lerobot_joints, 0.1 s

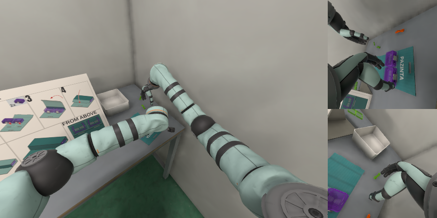R joints 69 29 -13 65 71 -106 36, 684 -207 107, -15 -3 -99, 94 29 -16, 61, tips 13 3 105, 18 76 105, 4 76 105. L joints 89 0 -68 67 63 -106 98, 541 -151 55, 8 22 -97, -97 24 -3, 52, tips 13 -7 105, 17 -71 105, 3 -72 105. Torso joints 178. Base. Head -25 31. Camera 187 -40 521, 65 -36 -67, -41 -91 9
{"right_j1.pos": 69.2, "right_j2.pos": 29.0, "right_j3.pos": -13.0, "right_j4.pos": 64.8, "right_j5.pos": 71.3, "right_j6.pos": -105.9, "right_j7.pos": 35.9, "right_grip.pos": 75, "right_thumb_x.pos": 12.9, "right_thumb_y.pos": 2.7, "right_thumb_z.pos": 104.6, "right_index_x.pos": 17.6, "right_index_y.pos": 75.9, "right_index_z.pos": 105.2, "right_middle_x.pos": 3.5, "right_middle_y.pos": 76.1, "right_middle_z.pos": 105.2, "left_j1.pos": 88.9, "left_j2.pos": 0.3, "left_j3.pos": -68.5, "left_j4.pos": 66.9, "left_j5.pos": 63.4, "left_j6.pos": -105.9, "left_j7.pos": 97.9, "left_grip.pos": 65, "left_thumb_x.pos": 13.0, "left_thumb_y.pos": -6.8, "left_thumb_z.pos": 104.6, "left_index_x.pos": 17.5, "left_index_y.pos": -71.1, "left_index_z.pos": 105.3, "left_middle_x.pos": 3.1, "left_middle_y.pos": -72.1, "left_middle_z.pos": 104.9, "t1.pos": 178.3, "forward.pos": 0.0, "left.pos": 0.0, "turn_left.pos": 0.0, "pan.pos": -25.0, "tilt.pos": 30.9}

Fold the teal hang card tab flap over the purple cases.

{"right_j1.pos": 69.0, "right_j2.pos": 28.6, "right_j3.pos": -13.2, "right_j4.pos": 65.4, "right_j5.pos": 71.9, "right_j6.pos": -106.2, "right_j7.pos": 35.4, "right_grip.pos": 76, "right_thumb_x.pos": 13.0, "right_thumb_y.pos": 2.4, "right_thumb_z.pos": 104.6, "right_index_x.pos": 17.6, "right_index_y.pos": 76.2, "right_index_z.pos": 105.2, "right_middle_x.pos": 3.5, "right_middle_y.pos": 76.1, "right_middle_z.pos": 105.2, "left_j1.pos": 89.8, "left_j2.pos": 0.8, "left_j3.pos": -71.6, "left_j4.pos": 68.9, "left_j5.pos": 61.3, "left_j6.pos": -102.5, "left_j7.pos": 87.2, "left_grip.pos": 65, "left_thumb_x.pos": 13.1, "left_thumb_y.pos": -6.9, "left_thumb_z.pos": 104.6, "left_index_x.pos": 17.4, "left_index_y.pos": -70.6, "left_index_z.pos": 105.2, "left_middle_x.pos": 3.1, "left_middle_y.pos": -71.9, "left_middle_z.pos": 104.8, "t1.pos": 178.2, "forward.pos": -0.2, "left.pos": 0.0, "turn_left.pos": 0.0, "pan.pos": -24.9, "tilt.pos": 30.9}
